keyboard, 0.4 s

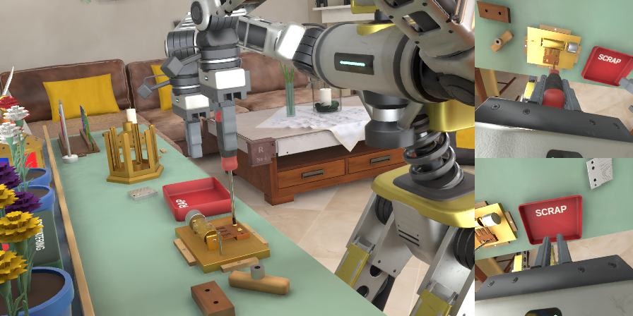R -110 271 1056, 0 100 0, -37 0 93, 13. L -35 210 867, 0 100 0, -30 0 95, 29. Base. Camera 388, -2 27 96, 100 9 0

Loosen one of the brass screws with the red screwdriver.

L> d2 w1 q40 x10
